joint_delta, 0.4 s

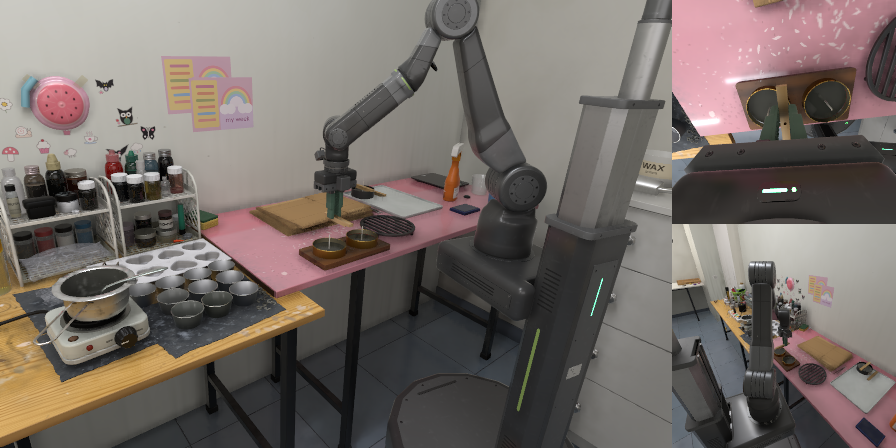R joints -64 37 95 0 49 53, 315 380 894, 0 -1 -100, 19 -98 1, 13. Torso joints 440. Base. Camera -686 882 1292, 83 -42 -36, -44 -90 5

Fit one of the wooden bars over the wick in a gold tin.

R479520496504482519495 B500500500
